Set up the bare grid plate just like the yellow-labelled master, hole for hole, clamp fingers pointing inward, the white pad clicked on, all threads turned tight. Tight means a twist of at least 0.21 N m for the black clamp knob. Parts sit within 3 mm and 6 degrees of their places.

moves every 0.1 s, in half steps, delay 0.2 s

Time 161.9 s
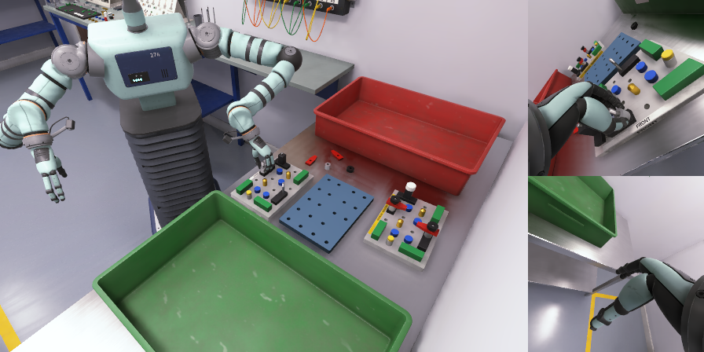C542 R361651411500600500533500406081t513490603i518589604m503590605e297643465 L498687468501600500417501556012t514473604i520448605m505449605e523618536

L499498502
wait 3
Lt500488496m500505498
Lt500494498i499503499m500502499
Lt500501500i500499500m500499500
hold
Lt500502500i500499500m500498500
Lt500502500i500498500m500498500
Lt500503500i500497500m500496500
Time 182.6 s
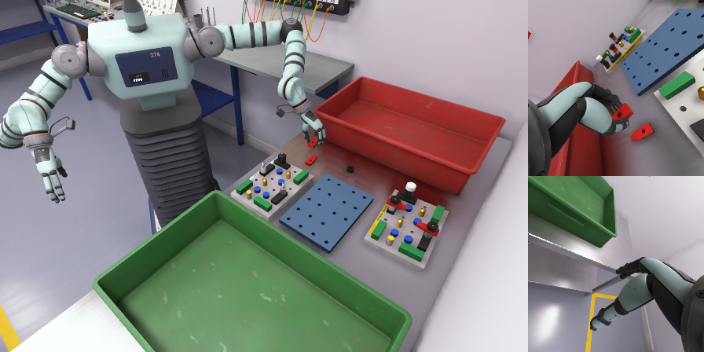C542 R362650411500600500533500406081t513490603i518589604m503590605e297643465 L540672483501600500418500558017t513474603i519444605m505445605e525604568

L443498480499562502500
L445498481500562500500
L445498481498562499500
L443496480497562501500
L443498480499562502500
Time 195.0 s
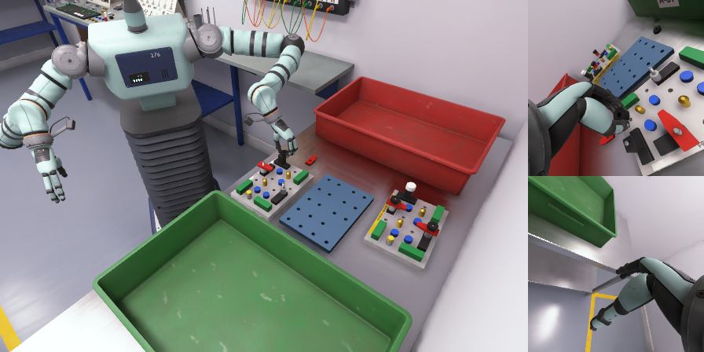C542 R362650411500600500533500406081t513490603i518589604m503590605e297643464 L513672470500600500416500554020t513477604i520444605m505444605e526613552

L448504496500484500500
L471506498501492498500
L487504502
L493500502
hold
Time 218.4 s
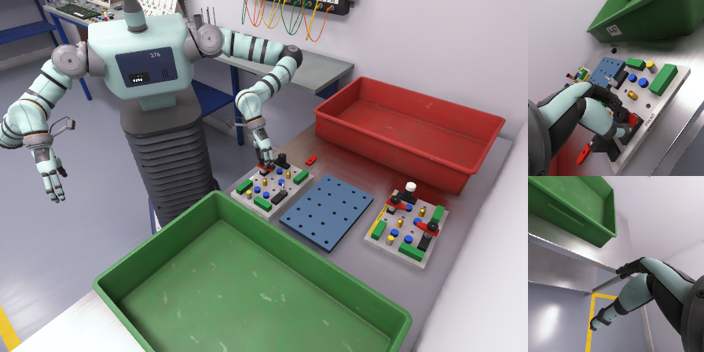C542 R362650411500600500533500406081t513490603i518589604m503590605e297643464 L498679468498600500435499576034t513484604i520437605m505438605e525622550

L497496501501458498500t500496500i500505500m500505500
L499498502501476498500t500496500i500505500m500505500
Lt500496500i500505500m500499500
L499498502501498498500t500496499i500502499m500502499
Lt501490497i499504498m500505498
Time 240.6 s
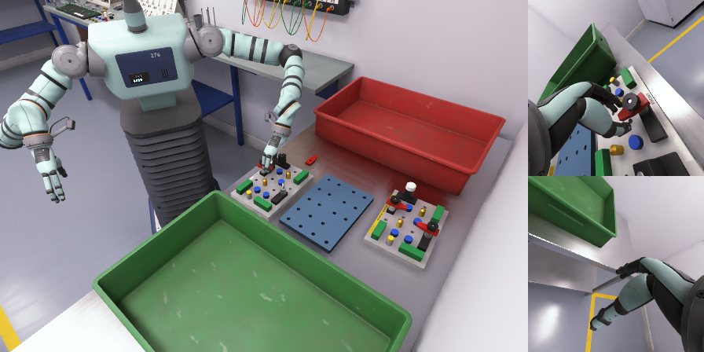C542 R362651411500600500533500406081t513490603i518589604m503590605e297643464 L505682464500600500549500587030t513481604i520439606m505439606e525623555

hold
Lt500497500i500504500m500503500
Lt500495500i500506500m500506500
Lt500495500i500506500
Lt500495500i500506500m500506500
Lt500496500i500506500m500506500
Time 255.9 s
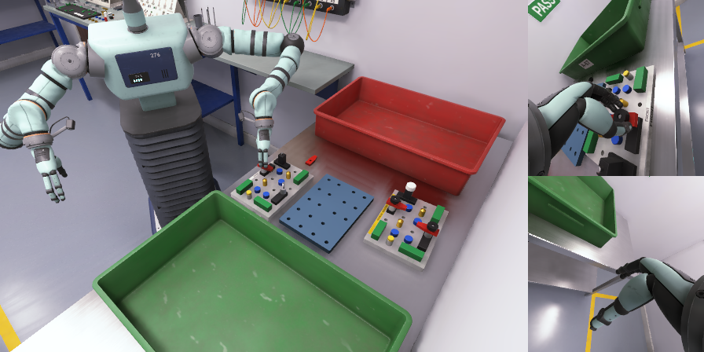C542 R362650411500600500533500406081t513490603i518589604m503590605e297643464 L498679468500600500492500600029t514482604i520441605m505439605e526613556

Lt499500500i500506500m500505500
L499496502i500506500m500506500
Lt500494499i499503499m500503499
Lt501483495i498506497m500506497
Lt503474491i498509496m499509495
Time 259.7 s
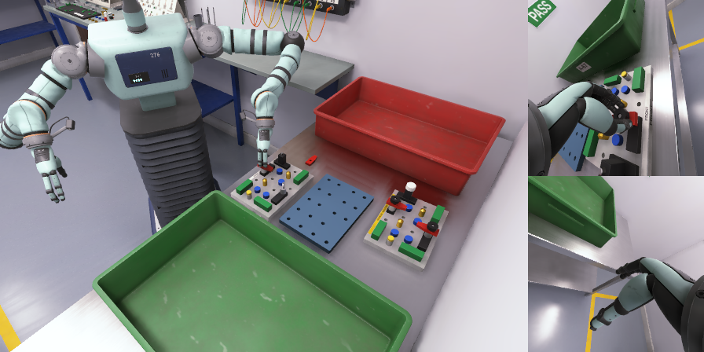C542 R362651411500600500533500406081t513490603i518589604m503590605e297643464 L498679468500600500494500600023t516479605i521445606m505443606e526612555

L501498504502556501500t501475491i498512496m500511496
L501498503500574500500
L502498501500580500500t497478492i498513496m500512496
L503496499498570499500t496481492i498511496m500513495
L502496501497558501500
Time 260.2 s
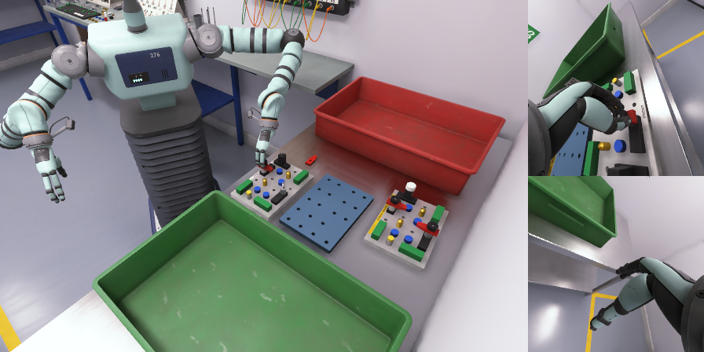C542 R361650411500600500533500406081t513490603i518589604m503590605e297643465 L497680468500600500530500595015t519473604i520447605m505443605e526609555

L500496500499534502500t495482492i499510496m500511495
hold
Lt494483493i499509497m501512495
L501496503500502500500
hold
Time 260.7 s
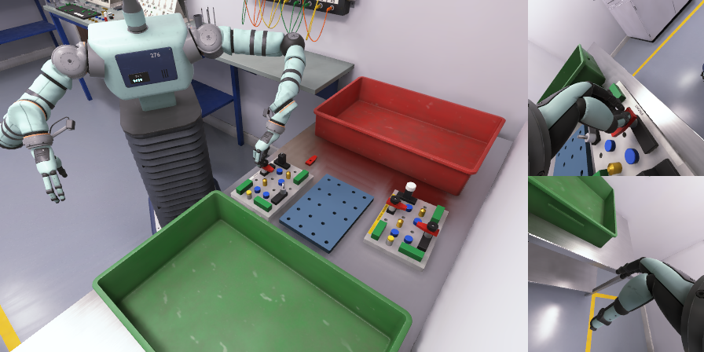C542 R362651411500600500533500406081t513490603i518589604m503590605e297643464 L498680468500600500565500576008t522469602i520450604m504445605e526611552

hold
Lt494487495i498507498m499512495
L501498503m499512495
hold
Lt495488495i499507497m499513495
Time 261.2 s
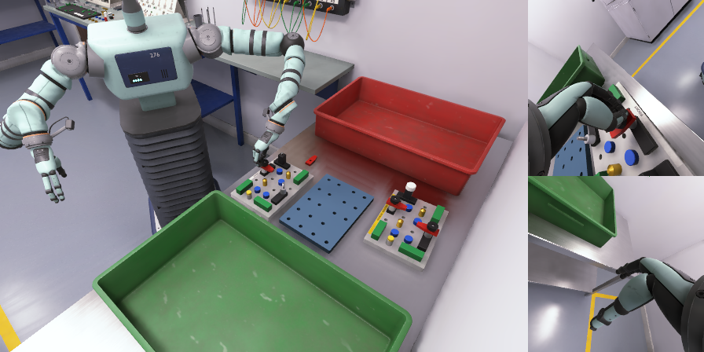C542 R361651411501600500533500406081t513490603i518589604m503590605e297643465 L497680468500600500566500575000t522463600i519454603m506446605e526612552

hold
Lt496488495
L504498501t495495498i500503499m500508497
Lt493509502i500493501m501499499
Lt492520503i501485501m501492500
Lt491522503i501485501m501491500
Lt490522503m500492501
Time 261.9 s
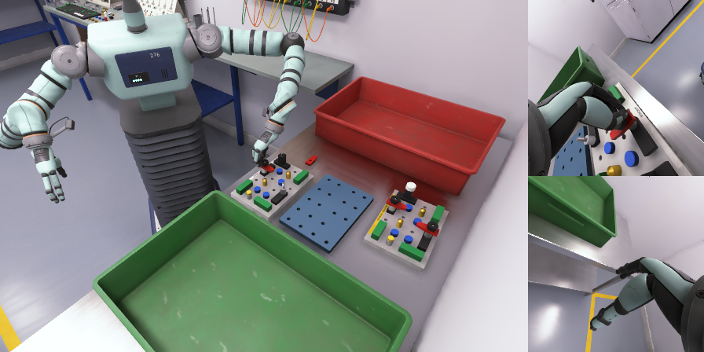C542 R361651411501600500533500406081t513490603i518589604m503590605e297643464 L497680468500600500566500575003t521464601i519451604m505446605e526612552

Lt491516501m500496501
Lt496506500m500499500
Lt501499500
L499492502t502498500i500498500m500498500
L502486501t502498500
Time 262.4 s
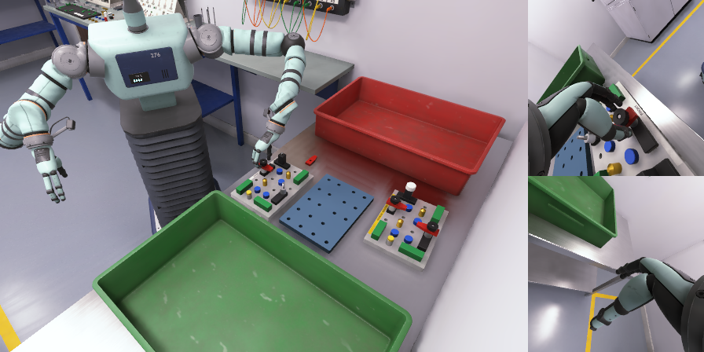C542 R362651411500600500533500406081t513490603i518589604m503590605e297643464 L498680468500600500566500575038t510488604i520438605m505438605e526612552

L502476501
L499464502t501501500i499497500m500498500
L499442504t501506500i499493500m500493500
L501422504
L506404508499498502500
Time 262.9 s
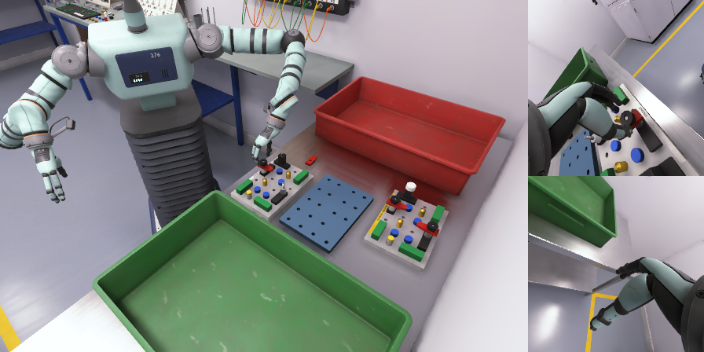C542 R362651411500600500533500406081t513490603i518589604m503590605e297643465 L498674468500600500566500575039t512486604i520435605m505435605e526609553

L507394515499494502500
L515398524500492500500
L522414533500490500500
L532444541500486500500
L538472549502482501500
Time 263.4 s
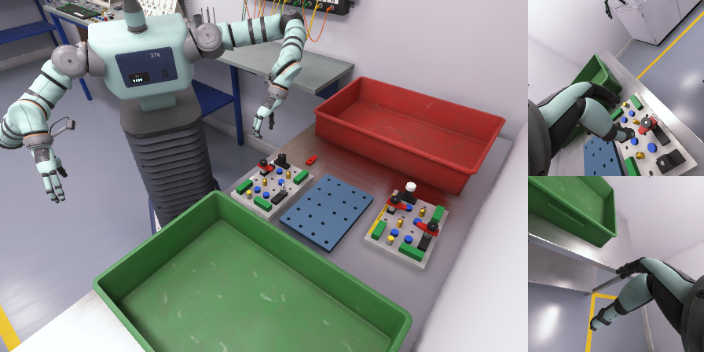C542 R362651411500600500533500406081t513490603i518589604m503590605e297643465 L501648472500600499562501578050t513492604i520430605m505429605e526595560

L539490552502482501500
L536498549500482500500
L528502535500486500500
L515504522
L507504511502498501500
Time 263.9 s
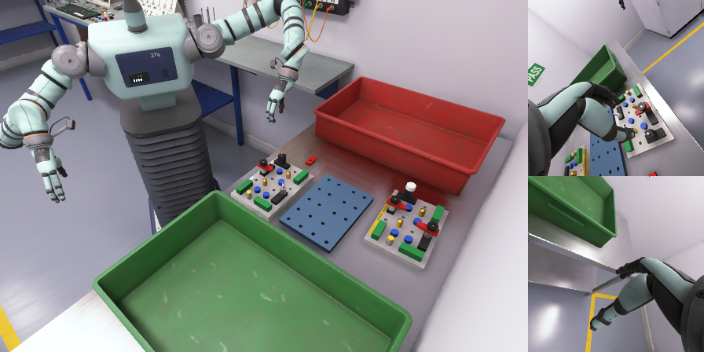C542 R362650411500600500533500406081t513490603i518589604m503590605e297643465 L511643484500600499549501587050t513492604i520430605m505429605e520581573

L501502504
hold
L499496504
hold
hold
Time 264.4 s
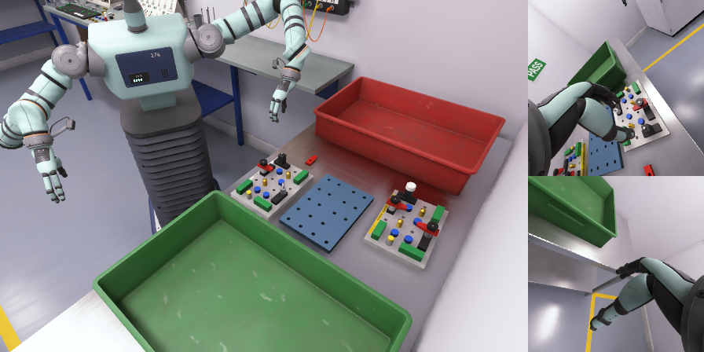C542 R362651411500600500533500406081t513490603i518589604m503590605e297643464 L512644486500600500547500588050t513492604i520430605m505429605e518579575

hold
hold
Ri501500500
Ri502500500m501500500
Rm502500500
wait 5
R508502501503502499500
R532512499508506496500
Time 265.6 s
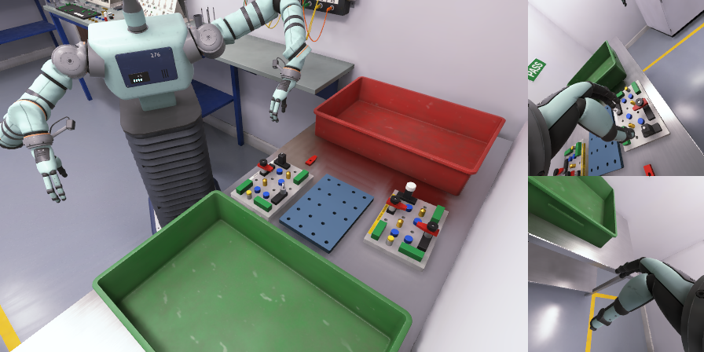C542 R362650411500600500533500406081t513490603i520589604m505590605e297643464 L512644486500600500547500588050t513492604i520430605m505429605e518579575

R566526498513510492500
R600540499519516490500e570502459
R630548506520522492500e590492449
R646548514516526497500e610482446
R650546521509526503500e622472450
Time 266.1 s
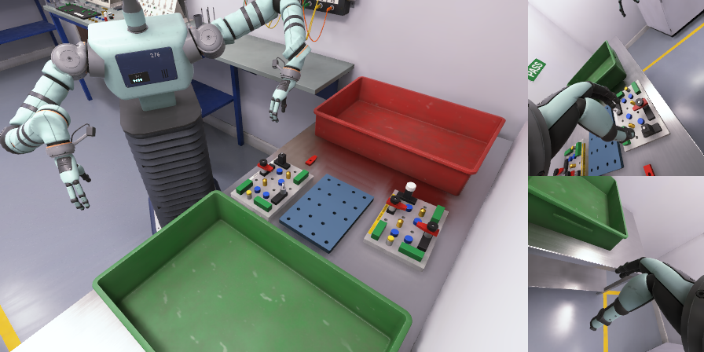C542 R379658411506599512523510403081t513490603i520589604m505590605e307644458 L512644486500600500547500588050t513492604i520430605m505429605e518579575

R639540526499526508500e623462459
R617530523488526511500e615456469
R590518515480524510500e598454480
R562508509476518507500e578460489
R537502503482512504500e553470495
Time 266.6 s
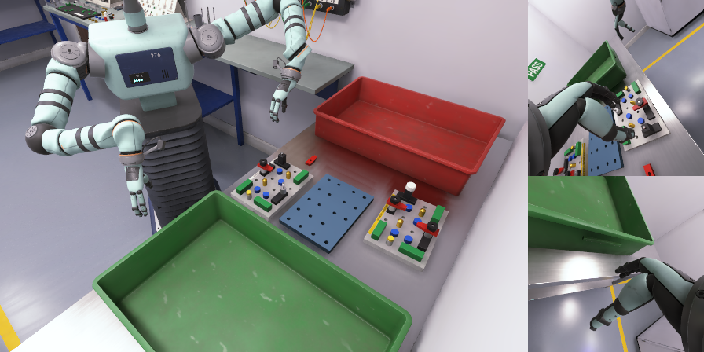C542 R416670415503599511498511401081t513490603i520589604m505590605e338635446 L513644486500600500547500588050t513492604i520430605m505429605e518579575

R516498502489506500500e528486499
hold
hold
R497498501
hold
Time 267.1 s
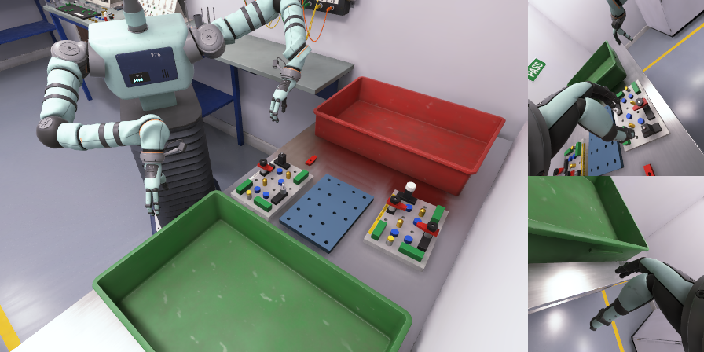C542 R423671415500600500490500401081t513490603i520589604m505590605e350629444 L513644486500600500547500588050t513492604i520430605m505429605e518579575

R501492504500498500500t500504501i500492501m500495500
R505484510500496500500t500510501i500487501m500489500
R515478522500492500500t500511501i500486501m500488500
R531476543500484500500t500513500i500489500m500488500
R549480564500476500500t500511500i500489500m500488500
R564486582500470500500t500512500i500489500m500488500
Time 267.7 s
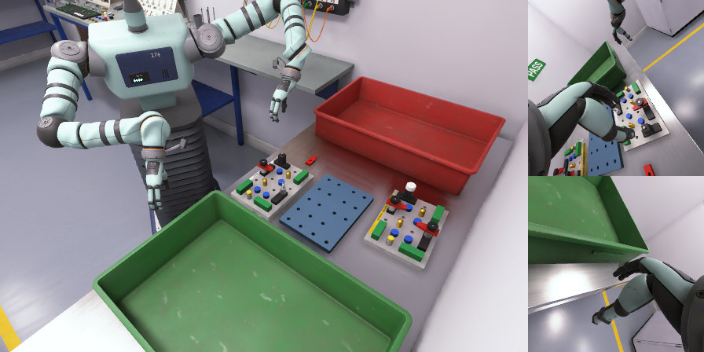C542 R426668418500600500493500400068t513498605i520577606m505580605e352628444 L513644486500600500547500588050t513492604i520430605m505429605e518579575

R572492591502466501500t500511500i500496500m500489500
R570498591502466501500t500504500i500495500m500495500
R562502582500470500500t500503500m500496500
R552504567501476498500i500498500
R538506549501482498500t501514498i500493499m500492498
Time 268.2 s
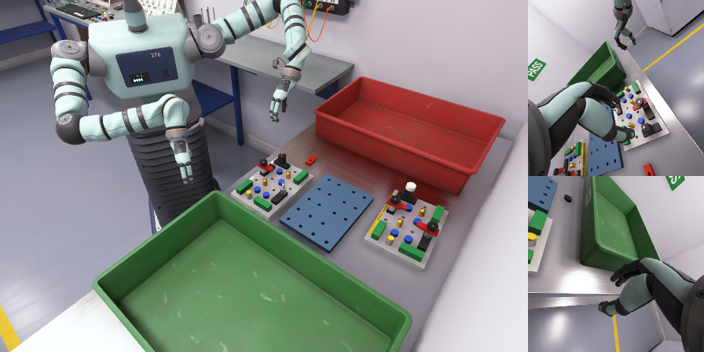C542 R443666439499600500521500402039t513513605i520565606m505564605e364628448 L513644486500600500547500588050t513492604i520430605m505429605e518579575

R521510531500488500500t500503500i500499500m500499500
R509508516500494500500i500501500m500501500
hold
hold
hold
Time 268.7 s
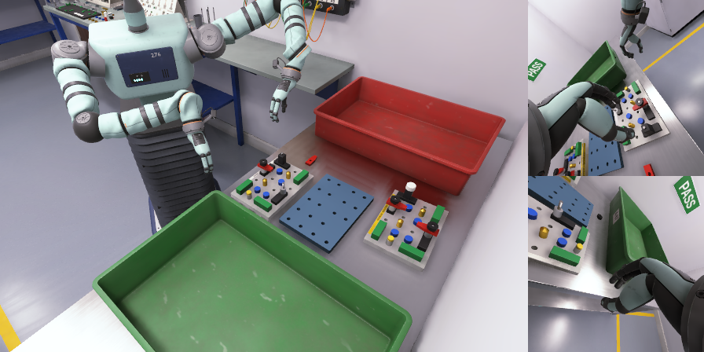C542 R453669450499600500536500407030t513519604i520561605m505561605e372630452 L513644486500600500547500588050t513492604i520430605m505429605e518579575

Rt500499500
hold
R497496503
R495494502
hold
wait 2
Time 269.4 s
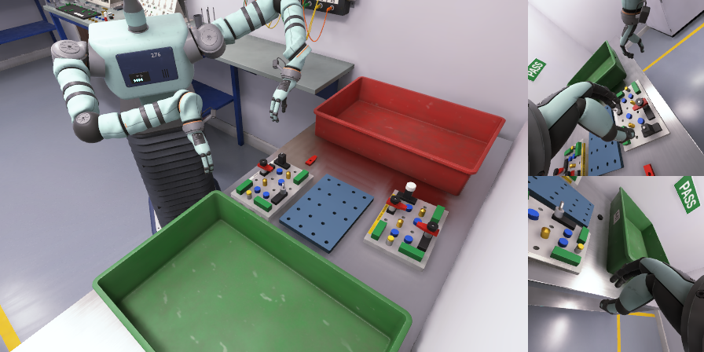C542 R453669451499600500536500407034t513516605i520563605m505563605e372630452 L513644486500600500547500588050t513492604i520430605m505429605e518579575

B503503506
B508508518
B515515532
B521521545
B525527556
L504500501 B528531564
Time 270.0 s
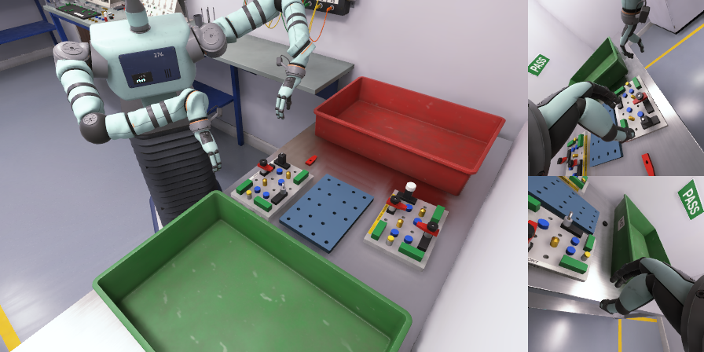C542 R462668452500600500541500409034t513516605i520563605m505563605e382630449 L519643491500600500543500591050t513492604i520430605m505429605e522579580

B531534570
B532535572
B531534570
B529531565
B525527558
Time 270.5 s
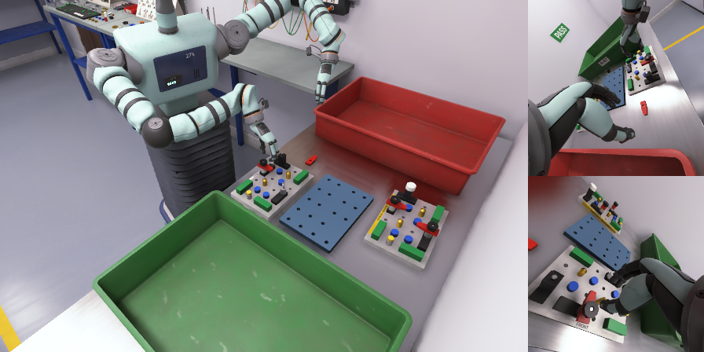C542 R507669465499600500562500421034t513516605i520563605m505563605e430630443 L554644517500600500519500598050t513492604i520430605m505429605e533579604

B521522548
B516516534
B509510520
L492494497501500498500
hold
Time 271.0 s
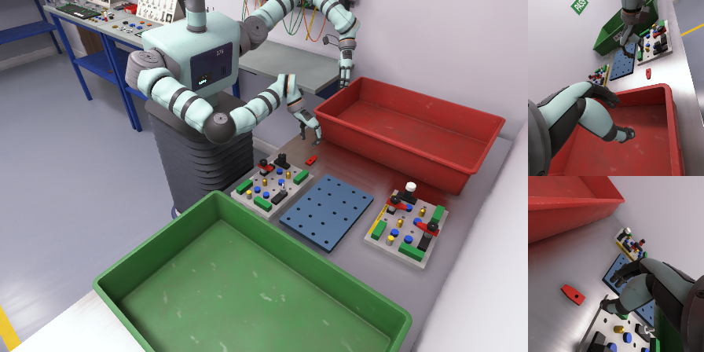C542 R540669484499600500576500435034t513516605i520563605m505563605e468630446 L576644545500600499499501600050t513492604i520430605m505429605e538579625

hold
L500498500
hold
hold
hold
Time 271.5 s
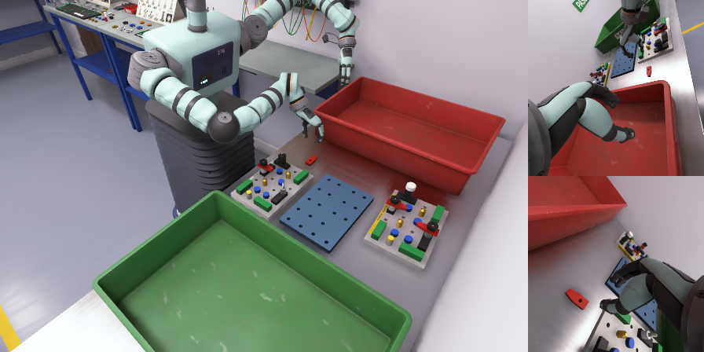C542 R541668486499600500577500436034t513516605i520563605m505563605e471630447 L576644546500600500498500600050t513492604i520430605m505429605e538579627

hold
R496502505
R497514509500498500500
R497536508
R497552503
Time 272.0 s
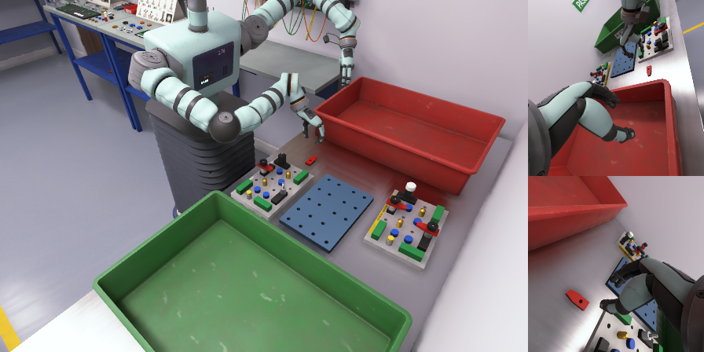C542 R542669486499600500577500436034t513516605i520563605m505563605e471630448 L576644546500600500498500600050t513492604i520430605m505429605e538579627

R497556501
R496552501
R496536501
R498520499
R497508501
